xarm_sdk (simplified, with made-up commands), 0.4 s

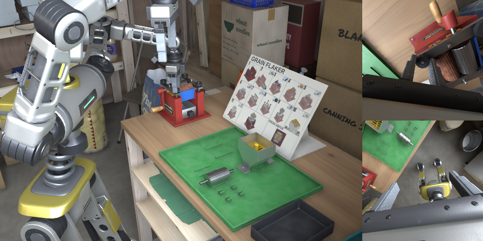R 339 38 506, 0 0 -100, 0 -100 0, 110. L 241 562 162, 0 0 -100, 9 100 0, 28. Base. Camera 564 -904 817, -18 86 -48, 98 18 -5
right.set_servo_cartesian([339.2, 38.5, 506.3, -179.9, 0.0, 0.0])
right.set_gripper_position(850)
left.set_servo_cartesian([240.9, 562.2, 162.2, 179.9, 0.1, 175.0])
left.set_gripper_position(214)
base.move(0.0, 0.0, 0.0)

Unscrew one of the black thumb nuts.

right.set_servo_cartesian([339.3, 38.7, 506.3, -179.9, 0.0, 0.1])
left.set_gripper_position(330)
